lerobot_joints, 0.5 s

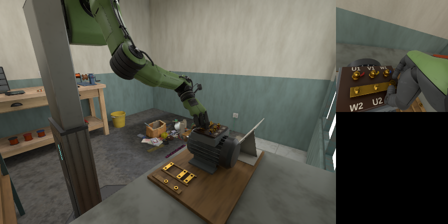R joints -20 43 94 -92 136, 263 -549 190, 14 -23 -96, -55 -83 12, 9, tips 17 30 106, 18 64 108, 6 43 73, -10 40 65. Torso joints 944. Base. Camera -271 -861 469, 68 66 -32, 70 -72 -1
{"j1.pos": -19.5, "j2.pos": 43.2, "j3.pos": 93.9, "j4.pos": -92.5, "j5.pos": 135.9, "grip.pos": 9, "thumb_x.pos": 17.1, "thumb_y.pos": 29.8, "thumb_z.pos": 105.9, "index_x.pos": 17.6, "index_y.pos": 64.1, "index_z.pos": 107.9, "middle_x.pos": 5.9, "middle_y.pos": 43.2, "middle_z.pos": 73.1, "ring_x.pos": -9.8, "ring_y.pos": 40.2, "ring_z.pos": 65.4, "t1.pos": 943.5, "forward.pos": 0.0, "left.pos": 0.0, "turn_left.pos": 0.0}

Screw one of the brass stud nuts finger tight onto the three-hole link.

{"j1.pos": -37.9, "j2.pos": 56.6, "j3.pos": 99.7, "j4.pos": -59.8, "j5.pos": 95.8, "grip.pos": 2, "thumb_x.pos": 17.1, "thumb_y.pos": 33.8, "thumb_z.pos": 106.9, "index_x.pos": 18.0, "index_y.pos": 60.0, "index_z.pos": 107.9, "middle_x.pos": 5.8, "middle_y.pos": 43.3, "middle_z.pos": 73.5, "ring_x.pos": -9.8, "ring_y.pos": 40.4, "ring_z.pos": 65.6, "t1.pos": 943.5, "forward.pos": -0.1, "left.pos": 0.0, "turn_left.pos": 0.0}
